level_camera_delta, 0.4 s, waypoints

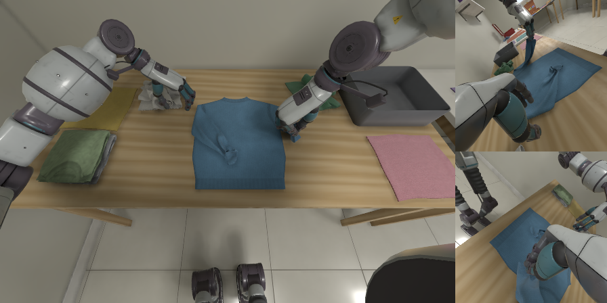R 209 430 329, 28 95 14, -95 30 -12, 0, tips 19 49 153, 31 58 153, 7 63 154. L -194 476 483, -1 100 0, -100 -1 -1, 57, tips 22 -19 153, 30 -97 154, 5 -96 155. Base. Head -6 60. Camera 1381, 0 86 50, 100 0 0

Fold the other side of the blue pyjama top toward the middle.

R439513494501483494500t505529488i497484493m500492496 L500501500500500500499t500500500 B500500500
